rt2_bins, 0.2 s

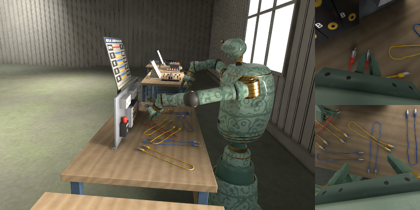R 387 -324 1068, 38 15 -91, 38 -93 0, 110. L 629 -65 896, 40 -42 -81, -72 -69 0, 13. Base. Camera 494 1473 1429, 5 -96 -27, -100 -6 4

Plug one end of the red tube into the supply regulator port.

0 128 128 128 128 128 128 0 130 141 154 129 127 142 255 128 128 128
